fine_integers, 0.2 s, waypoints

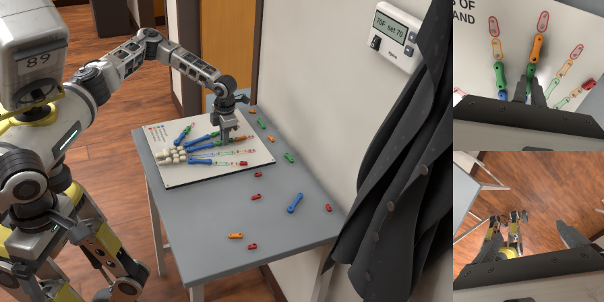R 265 -305 295, 0 0 -100, 0 -100 0, 110. L 371 450 28, 0 0 -100, 59 -81 0, 10. Base. Camera 644 -665 910, -18 76 -63, 97 24 1
26469,-30481,29467,-31412,18,-6,11000,37104,44961,2779,-29872,-9675,-80,1032,0,0,0

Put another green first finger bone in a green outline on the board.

26397,-30543,29466,-31411,17,-7,11000,37117,44977,2672,-29871,-9680,-89,2032,-54,0,-1
